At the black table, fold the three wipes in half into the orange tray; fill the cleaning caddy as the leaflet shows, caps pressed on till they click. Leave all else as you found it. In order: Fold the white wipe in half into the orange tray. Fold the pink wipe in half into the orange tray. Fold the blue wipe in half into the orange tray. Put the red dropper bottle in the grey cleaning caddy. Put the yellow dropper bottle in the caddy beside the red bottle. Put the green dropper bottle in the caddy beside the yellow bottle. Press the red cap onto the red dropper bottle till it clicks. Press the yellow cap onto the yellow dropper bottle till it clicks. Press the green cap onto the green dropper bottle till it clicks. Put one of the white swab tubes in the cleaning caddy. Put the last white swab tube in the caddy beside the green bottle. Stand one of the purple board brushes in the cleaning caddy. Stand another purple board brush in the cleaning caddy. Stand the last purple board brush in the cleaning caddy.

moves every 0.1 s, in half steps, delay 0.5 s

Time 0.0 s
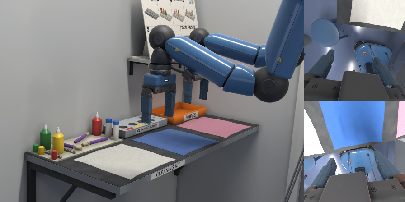C512 R545587654500600500563500577094e621537630 L508583561500600500564500577094e580549538

hold
R499500496500504500500 L500500500500504500500
R497500487500510500496 L500502502500510500496
R495500476500518500500 L498502502500518500500
R492502470500526500497 L498504502500526500493
R489502463500530500500 L496504501500530500500
R488502461500532500497 L496504501500532500493
R488502459500532500500 L498506502500532500500
R490502459500534500497 L498506502500534500497
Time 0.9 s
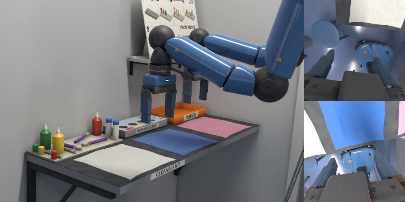C512 R544587651500600500569500572090e620537628 L507583561500600500570500572094e580549538

R491502457500534500500 L497506504500534500500
R488502459500534500497 L495506503500532500497
R488502459500534502500 L496506501500532500500
R490502459500532502497 L498506502500534500497
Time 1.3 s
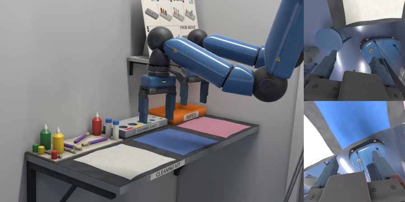C512 R541588642500600500585500553084e619537625 L507584561500600500585500553084e579549538

R490502459500532500500 L498506502500534500500
R488502459498534500497 L498504502500534500497
R488502459498534500500 L496504501500534500500
R490502459500534500496 L495506503500532500497
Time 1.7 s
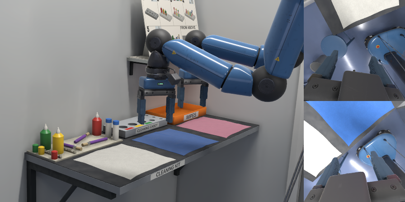C512 R539589633500600500596500529078e618537622 L506586562500600500596500529078e579549538

R488500459500534500500 L497506504502532500500
R488502459500534500497 L498506502502534500497
R491502457500534500500 L498506502500534500500
R490502459500532500497 L495504503500534502497
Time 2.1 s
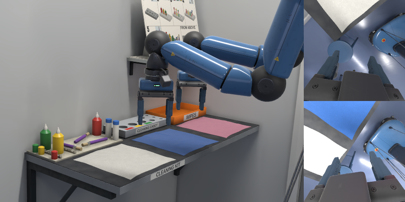C512 R536589624500600500600500503072e616536618 L505587562500600500600500502072e578549538

R488502459500532502500 L495504503500534502500
R488502459500534502500 L498506502500532500497
R490502459500532500500 L498506502500532500500
R489500463500530500496 L496504501500530500500
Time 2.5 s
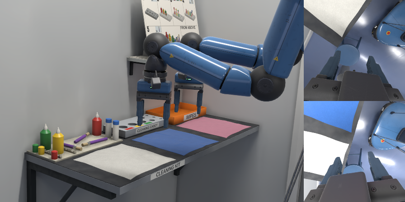C512 R534590614500600500597500476065e614534615 L504589563500600500597500477066e578549538

R492500470500526500500 L498504502500524500500
R495502476500520500500 L498504502500518500500
R497500485500512500500 L500502502500512500500
hold
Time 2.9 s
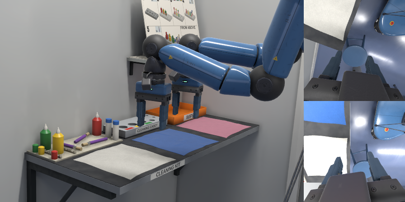C512 R531590605500600500588500453062e611532611 L503590563500600500588500452060e577549539

hold
hold
hold
hold
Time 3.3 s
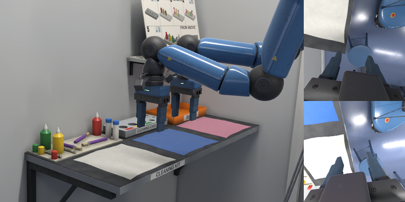C512 R530591600500600500579500439058e609531608 L503591564500600500580500440060e577548539

B503500500
B509500500
B515500500
B520500500
R495504503498500500500 B525500500
B529500501
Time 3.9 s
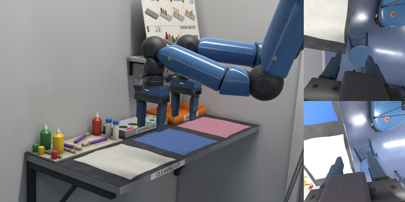C512 R530591600500600500579500439058e609531609 L503591564500600500580500440060e576549539

B531500501
B532500500
B533500500
B533500500
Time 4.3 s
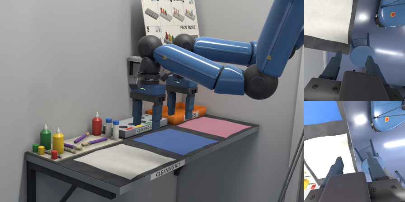C512 R524590604500600500579500439058e602531614 L497591568500600500580500440060e570549545

B531500500
B529500501
R500498500 B526500501
B522500500
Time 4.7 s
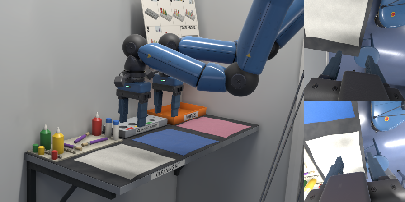C512 R513591613500600500580500439058e591531623 L486591577500600500580500440060e559549554

B516500500
B511500500
hold
hold
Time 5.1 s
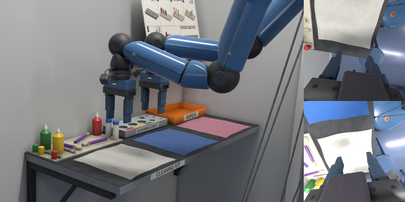C512 R502591622500600500580500440058e581531632 L475591586500600500580500440060e549549562

hold
hold
hold
hold
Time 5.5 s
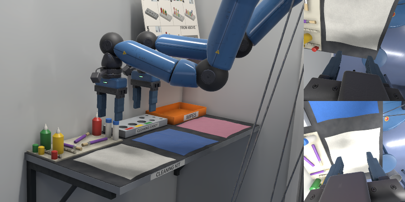C512 R497591626500600500580499440058e577531635 L470591590500600500580500440060e545548565

hold
hold
hold
hold
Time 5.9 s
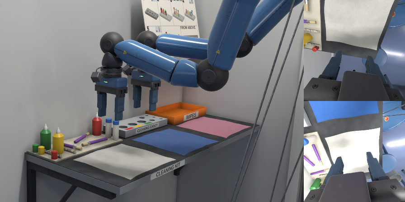C512 R498590625500600500580500440058e577531635 L471591590500600500580500440060e545549565

R500504500 L500504500
R500516500e500516500 L500516500e500516500
R500532500e500534500 L500532500e500534500
R500544500e500542500 L500542500e500542500
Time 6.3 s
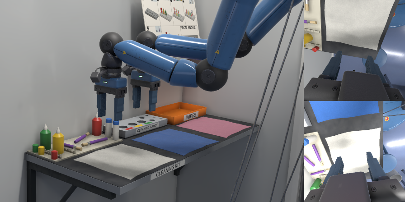C512 R497591626500600500580500440058e577531635 L470591590500600500580500440060e545549565

R500550500e500540500 L500550500e502542500
R500546500e500540500 L500546500e502540500
R502538500e500540500 L500538500e500540500
R500536500e500540500 L500536500e500540500
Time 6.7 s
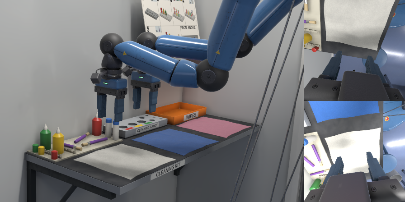C512 R498594626500600500580500440058e577534635 L471594590500600500580500440060e545552565

R500540500e500540500 L502540500e500540500
R500540500e500540500 L500540500e500540500
R500538500e500540500 L500538500e500540500
R500538500e500540500 L500538500e500540500
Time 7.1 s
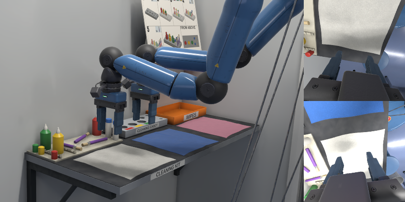C512 R497604626500600500580500440058e577543635 L470604590500600500580500440060e545561565

R502536500e500540500 L502536500e500540500
R502526500e502540500 L502526500e498540500
R500512500e500524500 L500512500e498524502
hold
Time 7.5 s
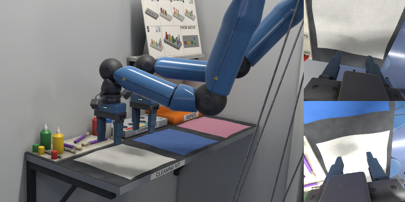C512 R497613626500600500580500440058e577552635 L470613590500600500580500440060e545570565

hold
hold
hold
R500508500 L500506500
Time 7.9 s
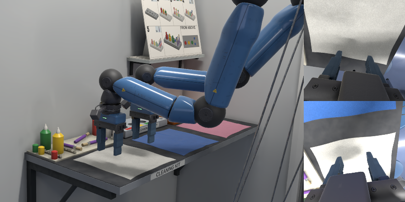C512 R498620626500600500580500440058e577560635 L471620590500600500580500440060e545578565

R500516502 L500514500
R500522502 L500524502
R500528502 L497530504
R500532502 L497532504
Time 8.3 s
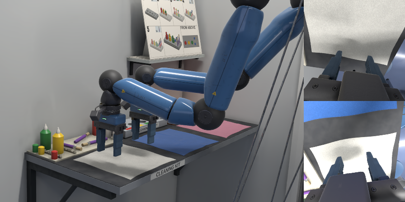C512 R497620626500600500580500440058e577560635 L470620590500600500580500440060e545578565

R499532504 L500528502
R499524504 L500524502
R500516502 L500518502500502500500
R500508500
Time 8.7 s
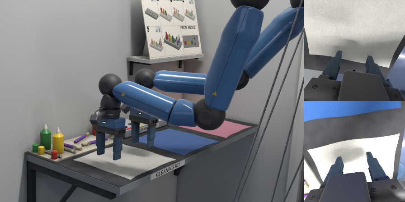C512 R497625626500600500580500440058e576559635 L470625590500600500580500440060e545578565

hold
L500500500
hold
hold
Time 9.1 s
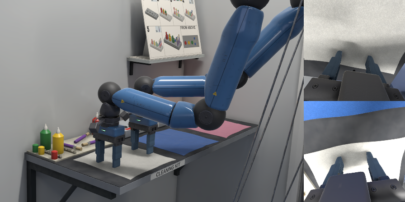C512 R497630627500600500580500439058e575559635 L470631591500600500580500439060e545578565

R500504500 L500502500
R500506500 L500504500
R500506500 L500504500
R500508500 L500504500
R500510500 L500504500500500500497
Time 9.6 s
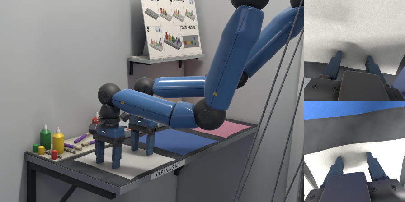C512 R497631627500600500580500440058e575559635 L470631591500600500579500439060e545578565

L500504500500500500496
R500508500500500500500 L500504500500500500508
hold
L500506500
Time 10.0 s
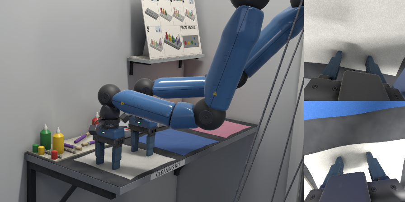C512 R497632627500600500580500439058e575558635 L470632591500600500579500439060e545578565

hold
hold
hold
hold
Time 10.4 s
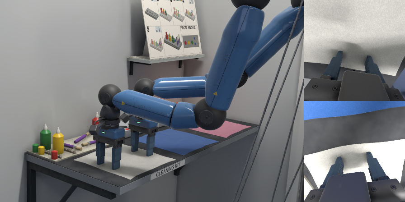C512 R497632627500600500580500439058e575558635 L470632591500600500579500439057e545578565

R500506500500500500494 L500506500500500498494
L500504500
R500508500500500500494
hold
L500506500
hold
R502508500500500500492 L500506500500500500493
hold
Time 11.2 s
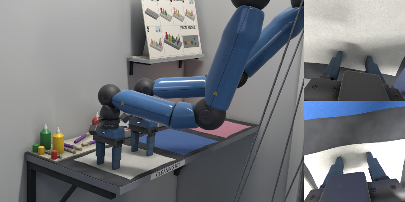C512 R497632627500600500580500439053e575558635 L470632591500600500579500439052e545578565

hold
L500504500
hold
hold
R500506500500500500493 L500506500500500500493
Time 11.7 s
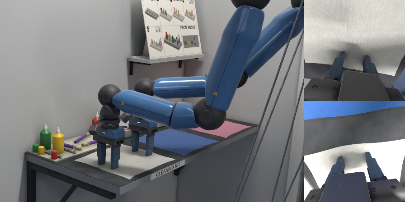C512 R497632627500600500580500439052e575558635 L470632591500600500579500439046e545578565

R500508500
hold
L500504500500500498504
hold
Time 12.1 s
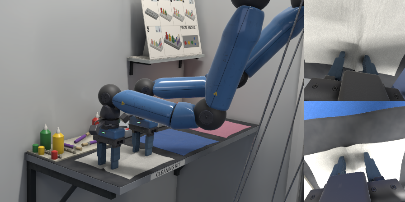C512 R497632627500600500580500439046e575558635 L470632591500600500579500439045e545578565

L498506500
R500506500500500500492 L498506500500500500493
hold
R500508502
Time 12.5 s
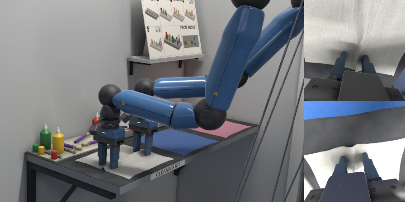C512 R497632627500600500580500439040e575558635 L470632591500600500579500439039e545578565

hold
hold
hold
R500508500500500500493 L500506500500498500493
hold
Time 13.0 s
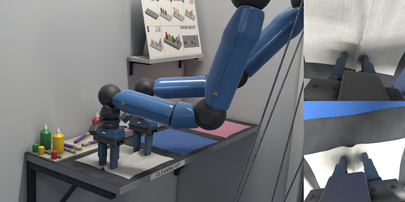C512 R497632627500600500580500439034e575558635 L470632591500600500579500439033e545578565

hold
hold
R500508500500500500492 L500506500500500498493
hold
L498506500500500500500
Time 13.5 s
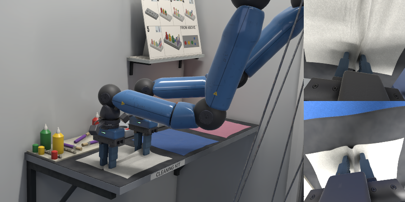C512 R497632627500600500580500439027e575558635 L470632591500600500580500440027e545578565

hold
R500508502500500500493 L500504500500500500492
hold
L498506502
hold
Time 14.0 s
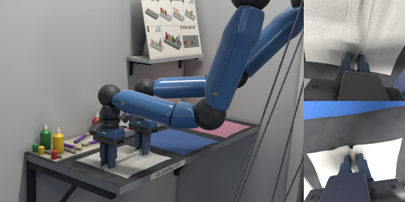C512 R497632626500600500580500439020e575558635 L470632591500600500580500440020e545578565

R502506502500500500495 L500506500500500500496
hold
R500508502500500500497 L500506500500500498497
hold
R498500500500500500505 L498502500500500500505
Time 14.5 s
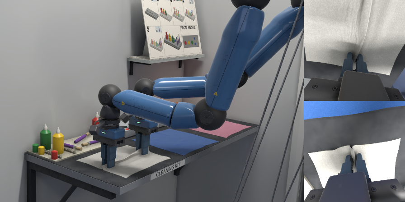C512 R497632626500600500580500439014e575558635 L470632591500600500580500440013e545578565

hold
L498502502
hold
hold
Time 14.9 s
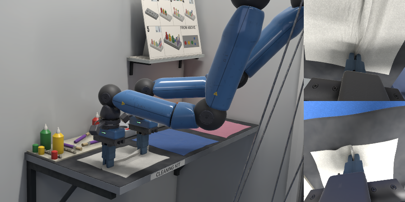C512 R497632626499600500579500439003e575558635 L470632590500600500580500440003e545578565

hold
hold
R500502500500500500495 L500502500500500500495
hold
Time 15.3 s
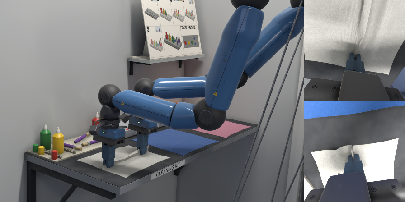C512 R497631626499600500579500439006e575559635 L470632591500600500580500440006e545578565

hold
hold
hold
hold
hold
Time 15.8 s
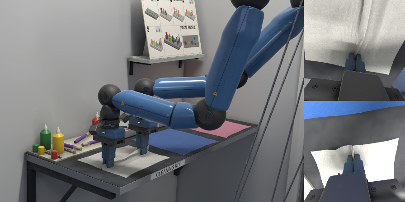C512 R497632626499600500579500439006e575559635 L470632591500600500580500440002e545578565

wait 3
R500492502 L500490500
R500480502 L500480500
R500466500 L500468500
R502458500500498498500 L500458500
R502452500 L500450500500498500500
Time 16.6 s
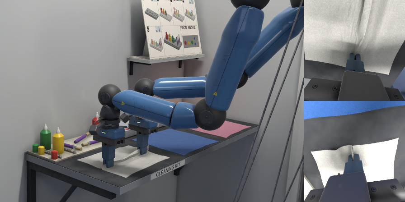C512 R497632626499600500579500439003e575559635 L470632591500600500580500440002e545578565

R500448500 L500448500
R500448502503500505500 L500448502503500505500
R500448502506500509500 L499448504508500510500
R501450504508500510500 L499448504510500510500
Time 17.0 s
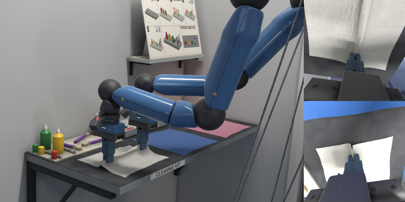C512 R497625627500600500580500440003e576559635 L470625591500600500580500440002e545578565

R501448506510502512500 L501448506510502512500
R502448509513502515500 L502450511511502515500
R505452513513500517500 L503452515513502517500
R513462523513500517500 L511460525513500517500
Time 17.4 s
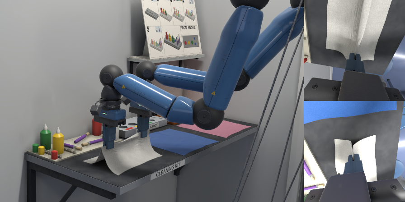C512 R497613627496600502580504440003e578561635 L470613591496600503580505440002e545578565

R521472535513500515500 L521470535511500515500
R528480541512500513500 L529480539510500512500
R530486541508502510500 L530488541508500512500
R530492541507502508500 L530492543506500509500
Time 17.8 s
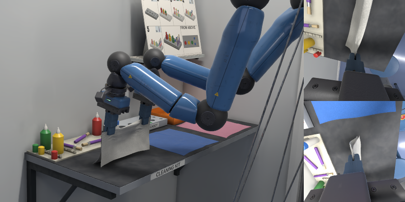C512 R497602629485598511578519440003e583564634 L470602593485598512578519440002e548578564

R530494541507500508500 L530492541507500508500
R532494543507500508500 L530494541507500508500
R532496542505500505500 L532496542507500508500
R531498537505500505500 L531496539505500505500
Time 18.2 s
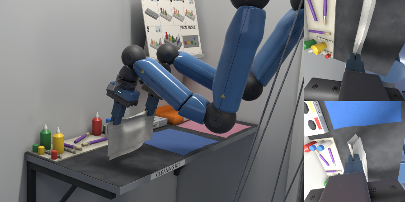C512 R503597637475595519575531442003e592570636 L476597602475595519576531442002e555580563

R527498534505500505500 L527498534505502505500
R520498529503500505500 L521498527
R514498521504500503500 L514498519504500503500
R508500510 L508500510
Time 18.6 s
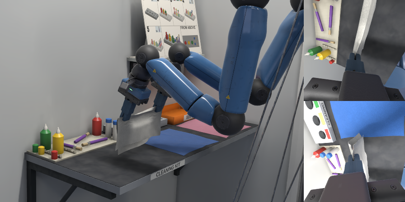C512 R510596647470593522574538444003e600574639 L483596611469592523574538444002e560580561

R502500502
L500500500
hold
hold
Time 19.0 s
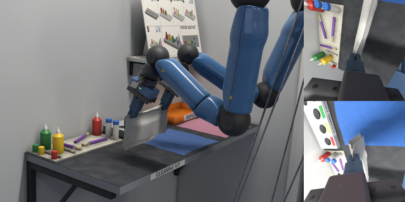C512 R515595653467591525572542445003e607576641 L488595617467591526572542445002e563580560

hold
hold
hold
hold
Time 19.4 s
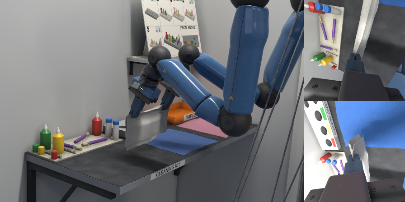C512 R515595654467591525572542445003e607576641 L488595618467591526572542445002e563580560

hold
B501499500
B505491500
B512479500
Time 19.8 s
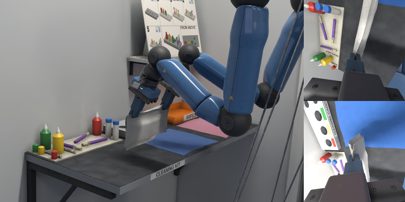C512 R515595653467591525572542445003e607576641 L488595618467591526572542445002e563580560

B519466500
R503502513498500502500 B524457500
B526453500
B525455500
B522461500
B516472500
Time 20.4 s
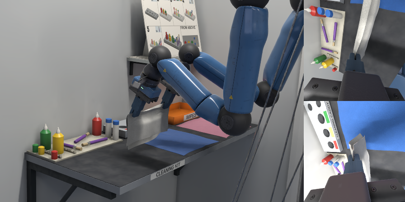C512 R516595662467591526572542445003e608576650 L489595626467590527572543445002e565580570

B508485500
R498498491
hold
hold
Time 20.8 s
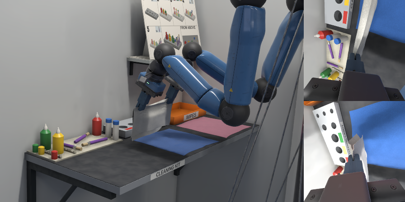C512 R521595687466591525572542444003e613576673 L494595651467591525572542445002e569580592

hold
hold
hold
hold
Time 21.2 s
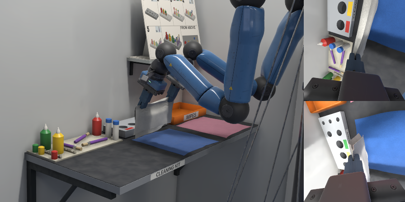C512 R522595690467591525572542445003e614576677 L495595654467591526572542445002e570580596

hold
hold
hold
hold
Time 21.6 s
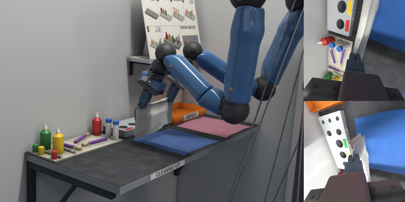C512 R522595690467591525572542445003e614576677 L495595654467591526572542445002e570580596

hold
hold
hold
hold
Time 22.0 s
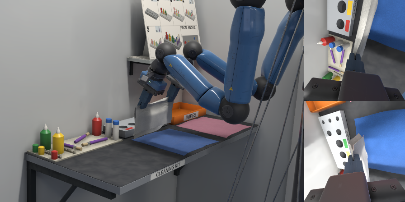C512 R522595690467591525572542445003e614576677 L495595654467591526572542445002e570580596

hold
hold
hold
hold
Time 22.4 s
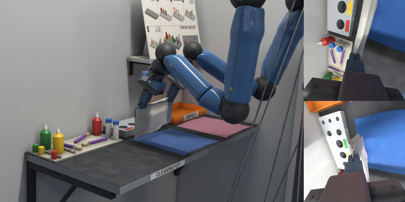C512 R522595690467591525572542445003e614576677 L495595654467591526572542445002e570580596

hold
hold
R508498510 L508498510
R520496523502500502500 L520496523502500502500
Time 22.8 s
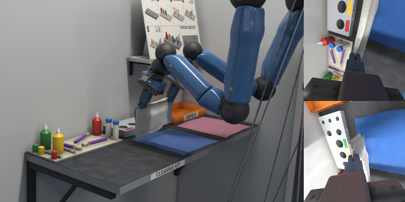C512 R522595690467591525572542445003e614576677 L495595654467591526572542445002e570580596

R530496533 L530496533
R536494542502500502500 L536496542502500502500
R541494548504500503500 L541494549504500503500
R545494550504500503500 L542494552504500503500
